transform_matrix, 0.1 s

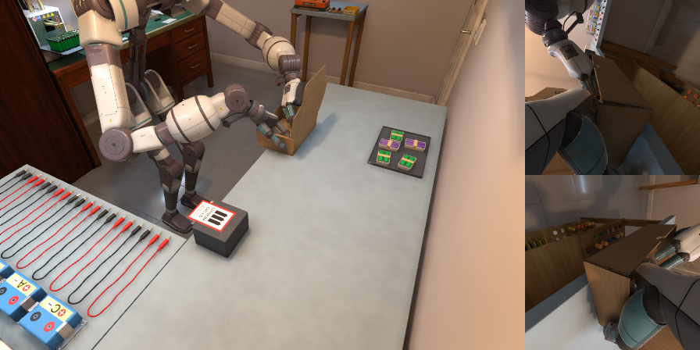R 735 -113 879, 82 -23 -53, 2 93 -37, 9, tips 21 42 152, 29 76 153, 6 68 154. L 723 96 864, 65 -5 -76, 2 100 -5, 80, tips 21 -7 153, 30 -108 154, 5 -108 154. Base. Camera 1125 -1014 1582, -36 66 -66, 88 47 -1
right matrix: -0.574 0.019 0.818 0.735 -0.297 0.927 -0.230 -0.113 -0.763 -0.375 -0.527 0.879; gripper: 0.009; thumb: 0.021 0.042 0.152; index: 0.029 0.076 0.153; middle: 0.006 0.068 0.154
left matrix: -0.759 0.016 0.651 0.723 -0.018 0.999 -0.045 0.096 -0.651 -0.046 -0.758 0.864; gripper: 0.080; thumb: 0.021 -0.007 0.153; index: 0.030 -0.108 0.154; middle: 0.005 -0.108 0.154
base: 0.000 0.000 0.000

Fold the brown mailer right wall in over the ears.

right matrix: -0.577 0.018 0.817 0.736 -0.297 0.927 -0.230 -0.111 -0.761 -0.375 -0.529 0.876; gripper: 0.001; thumb: 0.024 0.063 0.145; index: 0.029 0.071 0.151; middle: 0.006 0.057 0.150
left matrix: -0.767 0.018 0.641 0.723 0.011 1.000 -0.016 0.096 -0.642 -0.005 -0.767 0.851; gripper: 0.082; index: 0.036 -0.111 0.155; middle: 0.006 -0.108 0.154
